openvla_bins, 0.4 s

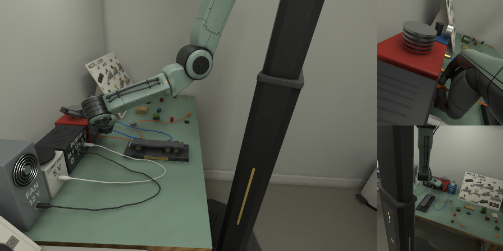R -375 47 863, -39 74 54, 8 -56 82, 0, tips 19 43 128, 25 67 131, 8 54 76, -14 51 67. Base. Camera 1263, 9 -88 -46

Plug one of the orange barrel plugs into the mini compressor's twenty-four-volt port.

132 128 129 128 128 128 0 128 128 128 128 128 128 128 128 128 128 128 128 128 128 128
